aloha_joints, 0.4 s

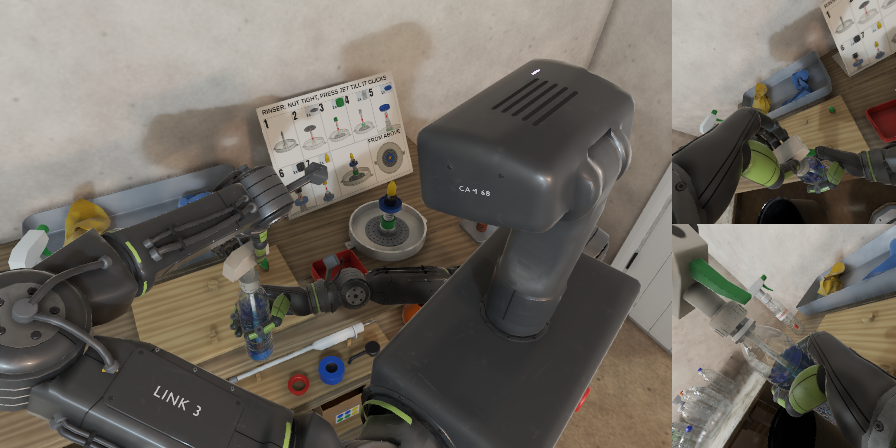R joints 17 26 -48 106 56 -14 61, 427 74 944, -7 99 -12, 100 6 -2, 13, tips 15 28 121, 20 60 123, 4 52 124, -12 61 121, -27 87 109. L joints 123 28 -106 119 78 -70 88, 433 27 1110, -1 -4 -100, -99 15 0, 21, tips 20 -27 124, 21 -65 126, 4 -62 124, -11 -60 121, -27 -60 109. Torso joints 452. Base. Camera -39 350 1694, 48 -55 -68, -75 -67 1
[2.142, 0.484, -1.844, 2.085, 1.360, -1.213, 1.543, 0.22, 0.020, -0.027, 0.124, 0.021, -0.065, 0.126, 0.004, -0.062, 0.124, -0.011, -0.060, 0.121, -0.027, -0.060, 0.109, 0.303, 0.459, -0.841, 1.850, 0.975, -0.253, 1.068, 0.13, 0.015, 0.028, 0.121, 0.020, 0.060, 0.123, 0.004, 0.052, 0.124, -0.012, 0.061, 0.121, -0.027, 0.087, 0.109, 0.452, 0.000, 0.000, 0.000]

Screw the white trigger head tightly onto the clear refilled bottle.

[1.996, 0.669, -1.754, 2.017, 1.625, -0.922, 0.555, 0.07, 0.017, -0.058, 0.112, 0.020, -0.045, 0.119, 0.004, -0.054, 0.121, -0.012, -0.057, 0.119, -0.027, -0.059, 0.109, 0.587, 0.600, -1.168, 1.811, 1.209, -0.076, 1.057, 0.00, 0.018, 0.054, 0.113, 0.020, 0.045, 0.119, 0.004, 0.044, 0.121, -0.012, 0.059, 0.120, -0.027, 0.087, 0.109, 0.452, 0.000, 0.000, 0.000]
